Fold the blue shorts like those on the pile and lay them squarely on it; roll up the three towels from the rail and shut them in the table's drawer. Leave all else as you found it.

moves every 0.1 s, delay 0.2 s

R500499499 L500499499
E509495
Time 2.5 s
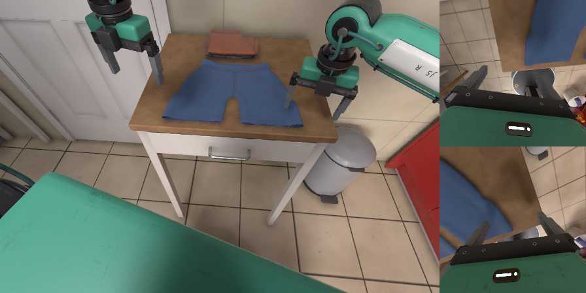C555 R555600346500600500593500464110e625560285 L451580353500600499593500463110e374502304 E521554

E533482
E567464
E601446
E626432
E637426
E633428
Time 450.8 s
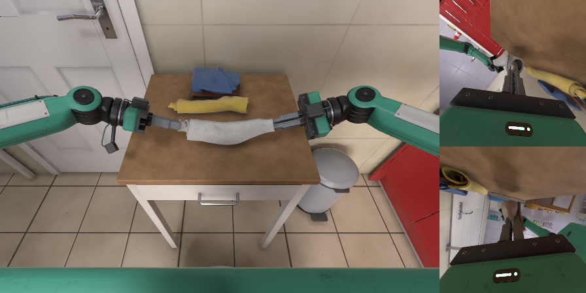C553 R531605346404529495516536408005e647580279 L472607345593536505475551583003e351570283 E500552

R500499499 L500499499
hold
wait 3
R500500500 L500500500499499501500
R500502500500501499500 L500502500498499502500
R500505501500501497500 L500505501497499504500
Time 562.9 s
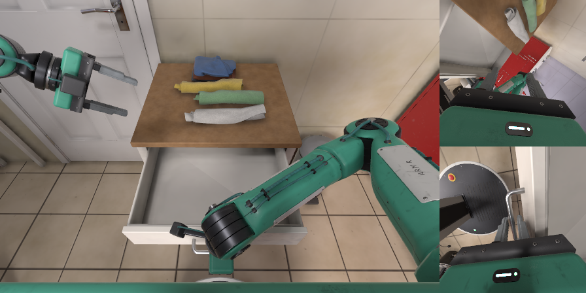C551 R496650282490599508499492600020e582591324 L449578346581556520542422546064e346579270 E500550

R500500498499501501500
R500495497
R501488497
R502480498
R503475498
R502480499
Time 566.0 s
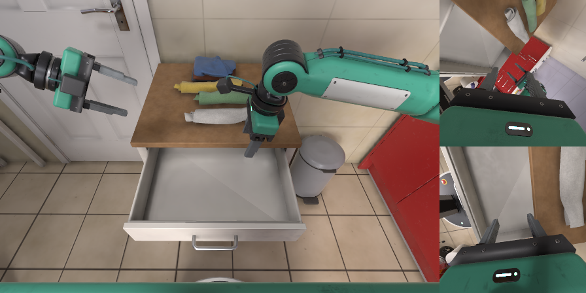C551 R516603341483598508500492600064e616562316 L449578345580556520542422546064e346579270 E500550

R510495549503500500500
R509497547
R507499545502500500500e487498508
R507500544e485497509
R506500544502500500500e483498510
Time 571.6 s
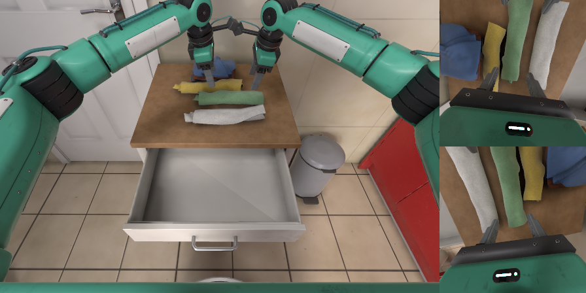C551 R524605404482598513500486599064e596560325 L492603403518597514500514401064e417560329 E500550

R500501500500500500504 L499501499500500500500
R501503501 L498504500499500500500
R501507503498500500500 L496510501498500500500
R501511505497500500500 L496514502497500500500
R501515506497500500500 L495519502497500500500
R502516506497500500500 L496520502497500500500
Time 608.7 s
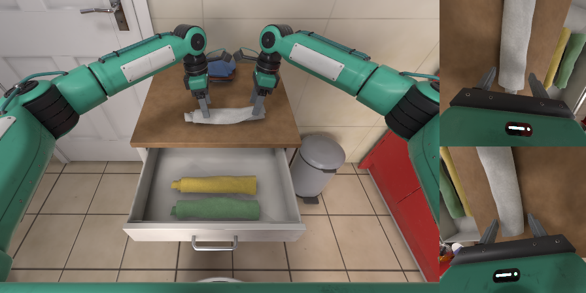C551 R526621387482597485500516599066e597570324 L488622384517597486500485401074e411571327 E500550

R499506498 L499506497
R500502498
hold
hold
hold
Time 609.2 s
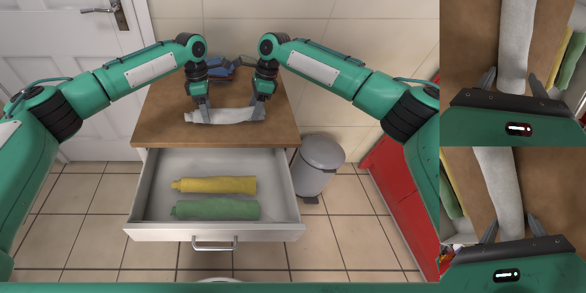C551 R525625387483597483500517599066e596572324 L488626383517597483500483401074e411574327 E500550

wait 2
R500499499500500500460 L500500499500500500460
R500500499500500500460 L500501499500500500460
R499501499500500500460e496498502 L500501499500500500460
R499502498500500500490 L500501499500500500490
R500501498500500500492 L500501499500500500490
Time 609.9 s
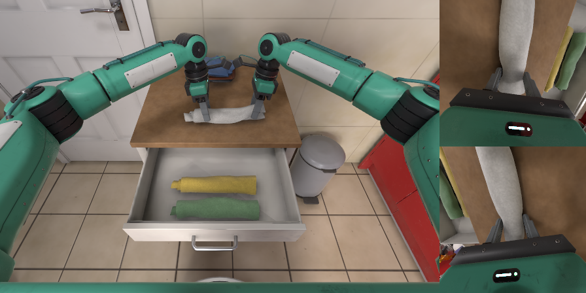C551 R525625387483597483500517598026e596572324 L488626383517597483500483401031e411574327 E500550

L500501499
R500500499
L499500499
hold
hold
hold
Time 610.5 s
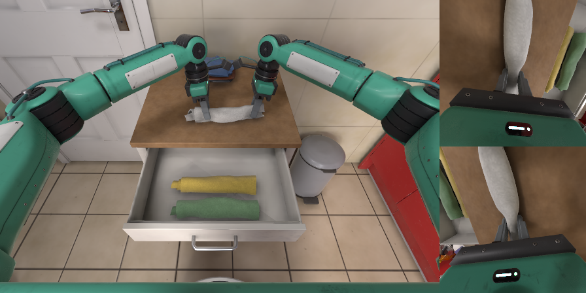C551 R525626386482597483500517598020e596572324 L488627383518597483500483401022e411575327 E500550

hold
R500498499 L499497498
R500495498 L499495497501500500500
R500490495501500500500 L499491495
R499487493502500500500 L499488493502500500500
R499486490503500500500 L499486490503500500500
R499486487503500500500 L498487488503500500500
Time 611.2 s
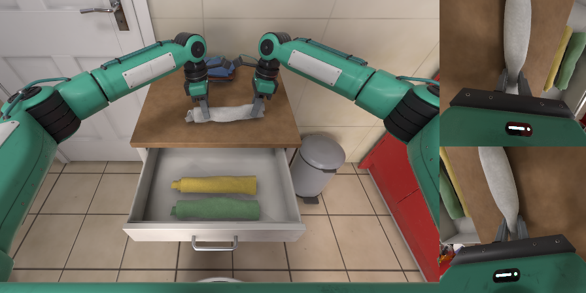C551 R525623385482597484500516599019e598571324 L487624381518597485500484401022e409573326 E500550

R497488484504500500500 L497489485503500500500
R496491483505500500500 L497491483504500500500
R495493480505500500500 L496493480505500500500e482497494
R495494478505500500500 L494494478505500500500e480496493
R494495476505500500500 L493495477505500500500
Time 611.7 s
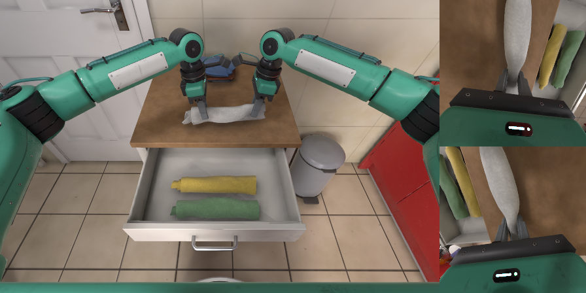C551 R524618377482598492500508600019e605569321 L486619374517598492501492400022e401572324 E500550

R494496476505500500500 L494497477505500500500
R495497481e508496496 L496498481504501500500
R498498490501500500500e504497498
L499499497
R500500499
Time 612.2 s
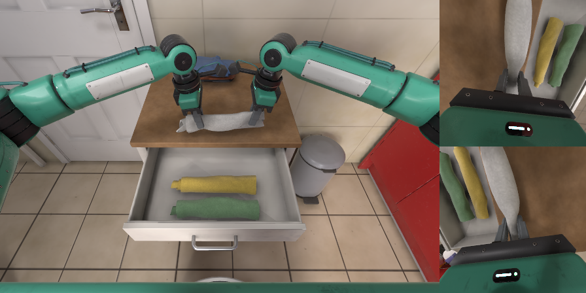C551 R522616368482598498500502600019e610568319 L484617365517598500500500400022e393571321 E500550

hold
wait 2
R500499498501500500497 L500499497501500500496
R499499496 L499499495
R498499491502500500500 L498499492502500500500
R497499488503500500500 L497499489503500500500
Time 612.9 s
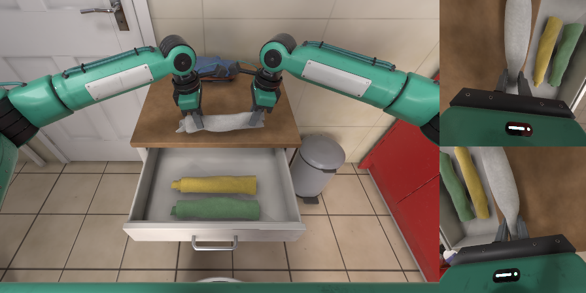C551 R522616368482598498500502600017e611568318 L484618364517599500500500400019e393571320 E500550

R496500485504500500500 L496500485504500500500
R495500482505500500500 L496501482504500500500
R495500481505500500500 L496501481505500500500
R495500480505500500500 L496501481505500500500
R496502479506500500500 L495503480505500500500
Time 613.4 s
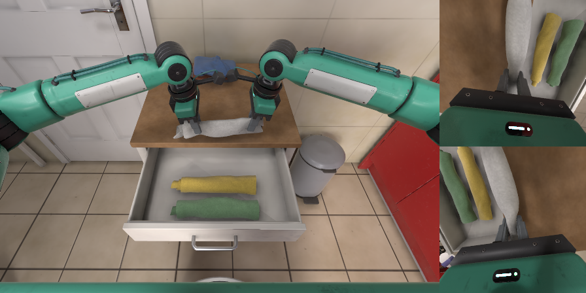C551 R520617361482598504500496600017e613569317 L482618359517598505500505400019e388572318 E500550

R496504479506500500500 L496506480505501500500
R496507479505500500500 L496508481505500499500
R496509481505500500500 L497509483505500499500
R497511484505500500500 L496512487505500500500
R497511489505500500500e502505498 L498513491505500500500
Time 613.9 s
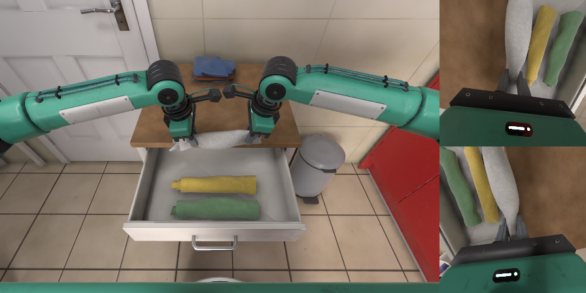C551 R518619351482597514500486599017e616570315 L480620349518597515500515401019e382574314 E500550

R498515492506500500500e501506498 L498516494505500500500
R498518494506500499500e500507499 L498517495506500500500
R498519495506500500500 L499519496506500500500
R499520497506500500500 L499519498506500500500
R500520499506500500500 L500519500505500500500
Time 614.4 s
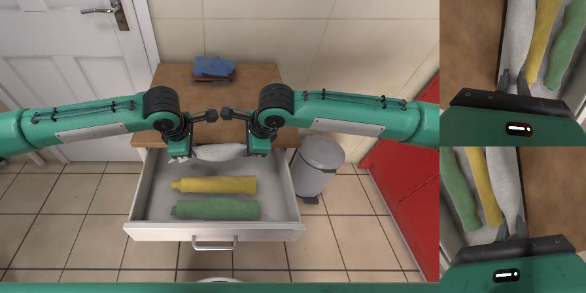C551 R516627346483595524500475597017e617575313 L479629344518595525500526403019e378579310 E500550

R500519501505500500500 L500517502505500500500e501507498
R500517504505500500500 L500516505505500500500
R500516506504500500500 L500515507504500500500
R500513507504500500500 L500513507503500500500
R501510507503500500500 L500510506503500500500
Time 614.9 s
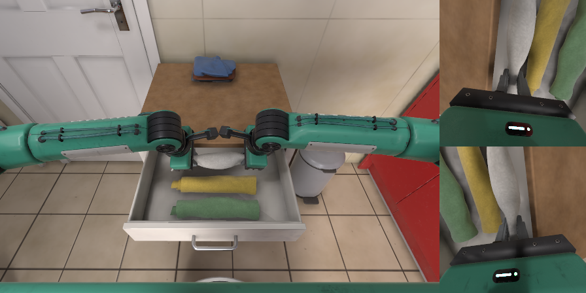C551 R516638347482593533500466594017e617581312 L479639346517593534500534406019e378584309 E500550

R501507505502500500500 L500506504
R500504503502500500500 L500503502502500500500
hold
L500500500
hold
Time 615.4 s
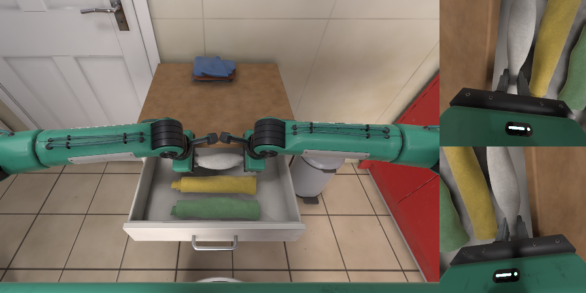C551 R516642349482591537500463593017e617583311 L478643349517591537500537407019e379586308 E500550

hold
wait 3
R500501500 L500500500
R500502500 L500502500
R500504501 L500504501
R500505501 L500505501
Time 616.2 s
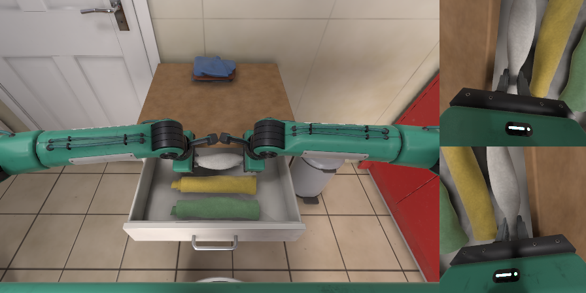C551 R516643350482591537500462593017e617583311 L478644349517591537500538407019e379586308 E500550

R500505500 L500505500
R500504500 L500505500
R500504500 L500505500
R500505500501500500500 L500505500501500500500
R500505499 L500505499
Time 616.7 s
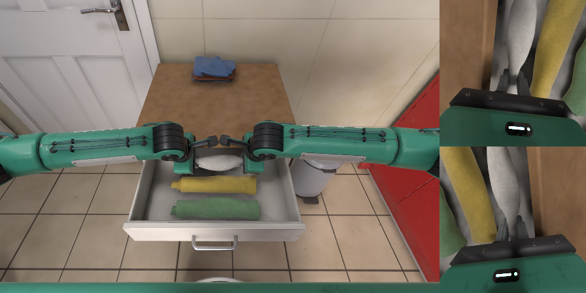C551 R516645350482591537500462593017e617584311 L479647350517591537500538407019e379588308 E500550

R500505499 L500505499
R500505499 L500504499
R500505498 L500504498
R500505497501500500500 L500505497
R500505497 L500505497501500500500
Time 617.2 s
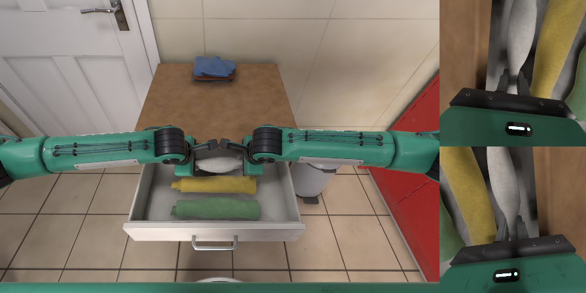C551 R516649350482591538500462592017e616586310 L479650349517591538500538408019e379589307 E500550

R500504497 L500505497
R500503498 L500503497
R500502498 L500502498
R500501498
hold
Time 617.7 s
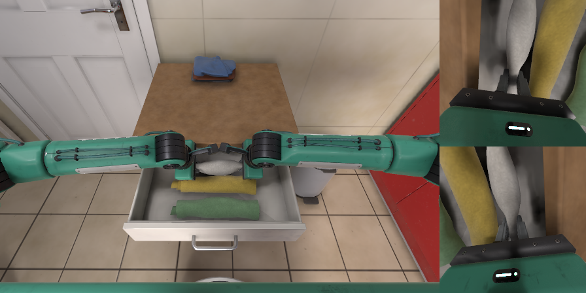C551 R516651349482591538500461592017e616588310 L479652348517591538500539408019e379591307 E500550

hold
R500498499501500500515 L500498499500500500515
R500496500 L500496500
R501495500 L500495500
R500495500 L500495500
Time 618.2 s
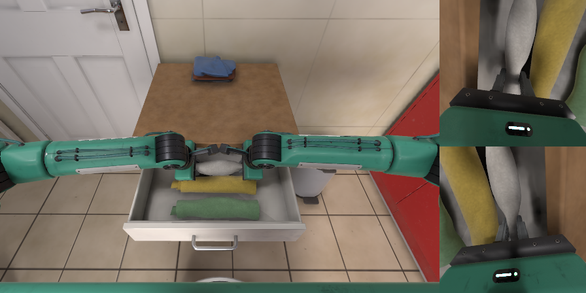C551 R516651349482590539500461592017e617588310 L479653348517591538500539408034e379591307 E500550

hold
hold
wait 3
R500498500499500500522 L500498499500500500523
R500497500
R500497500 L500497500
